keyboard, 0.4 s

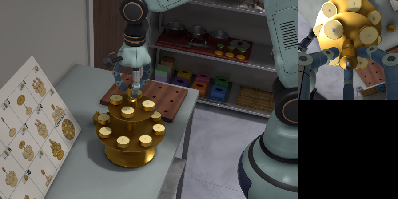R -8 658 1004, 1 100 0, -19 0 98, 35, tips 0 -26 147, 23 13 147, -22 13 147. Base. Camera 901, 3 57 82, 100 -6 0

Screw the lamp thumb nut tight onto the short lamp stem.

> q50 thumb 0 -1 0
